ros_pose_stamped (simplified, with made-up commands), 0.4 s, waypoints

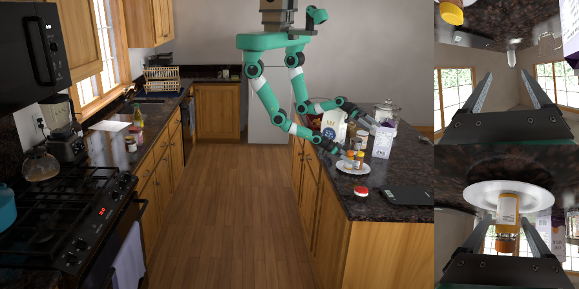R 483 93 54, 72 46 -53, -54 84 0, 68. L 534 212 236, 91 -8 -41, 9 100 0, 68. Base. Camera 1124 -1606 867, -65 65 -39, 71 70 -2
right_pose: {position: {x: 0.4832, y: 0.0933, z: 0.0536}, orientation: {x: -0.244, y: 0.839, z: 0.137, w: 0.466}}
right_gripper: {position: 0.0675}
left_pose: {position: {x: 0.5336, y: 0.2124, z: 0.2356}, orientation: {x: 0.036, y: 0.840, z: -0.025, w: 0.541}}
left_gripper: {position: 0.0682}
base: {forward: 0.0000, left: 0.0000, turn_left: 0.000}

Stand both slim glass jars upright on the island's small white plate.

right_pose: {position: {x: 0.4087, y: 0.0455, z: 0.1359}, orientation: {x: -0.244, y: 0.840, z: 0.137, w: 0.465}}
